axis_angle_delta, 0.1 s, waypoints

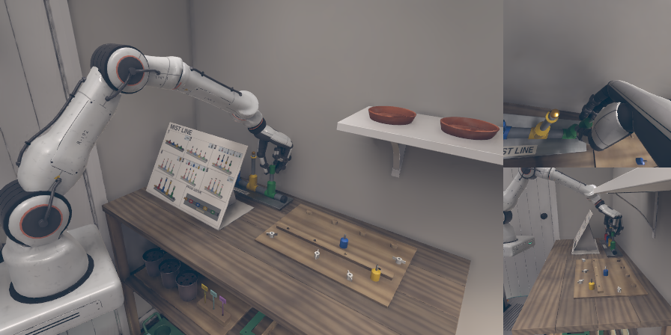R 805 121 139, 1 1 -100, 99 -14 1, 17, tips 22 43 177, 33 81 177, 9 82 176, -14 61 79, -31 60 72. Base. Camera 109 -727 639, 52 74 -41, 82 -57 2

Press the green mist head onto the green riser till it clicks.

position: -0.2 -0.1 0.4; rotation: 0.48 -0.13 0.87 0.3; gripper: 3.1; thumb: 0.0 -0.7 -0.1; index: 0.0 1.2 0.0; middle: 0.0 1.1 0.0; ring: 0.0 -0.3 0.4; little: 0.1 -0.3 0.3
base: 0.0 0.0 0.0
